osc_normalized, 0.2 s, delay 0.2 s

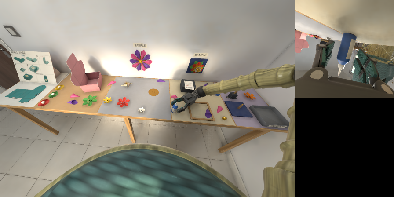R 626 -80 837, -59 74 -33, -78 -63 -1, 69. Base. Camera 127 19 1449, 65 16 -75, 25 -97 0

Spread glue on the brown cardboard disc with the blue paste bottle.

[-0.011, 0.008, -0.012, 0.000, 0.000, 0.000, -0.22, 0.000, 0.000, 0.000]
